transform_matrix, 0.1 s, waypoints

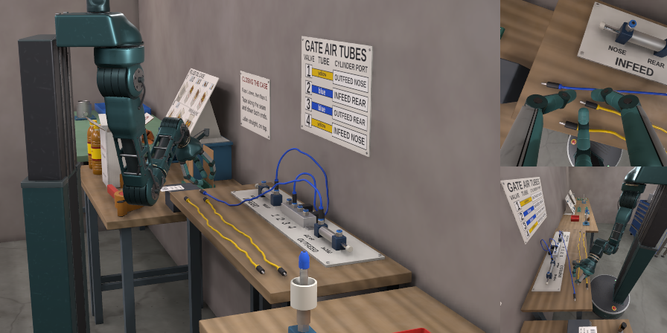R 278 417 79, 44 22 -87, 16 -97 -17, 28, tips 0 -22 153, 20 11 153, -19 11 152. Base. Camera 398 -2044 697, 1 97 -23, 100 -1 -1
matrix: 0.881 0.163 0.444 0.278 0.067 -0.973 0.223 0.417 0.468 -0.166 -0.868 0.079; gripper: 0.028; thumb: 0.000 -0.022 0.153; index: 0.020 0.011 0.153; middle: -0.019 0.011 0.152
base: 0.000 0.000 0.000

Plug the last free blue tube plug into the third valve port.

matrix: 0.942 0.075 0.326 0.248 -0.020 -0.960 0.279 0.458 0.334 -0.269 -0.903 0.074; thumb: 0.000 -0.023 0.153; index: 0.020 0.012 0.153; middle: -0.019 0.011 0.153
base: 0.001 0.000 0.000
